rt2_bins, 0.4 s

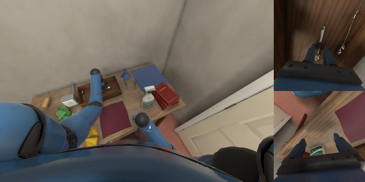R 315 0 88, 31 0 -95, 0 100 0, 94. L 593 404 31, 0 0 -100, 80 60 0, 30. Base. Camera 101 8 790, 55 7 -83, 12 -99 0

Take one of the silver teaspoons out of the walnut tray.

0 128 128 128 128 128 128 0 128 128 125 128 128 128 174 128 128 128
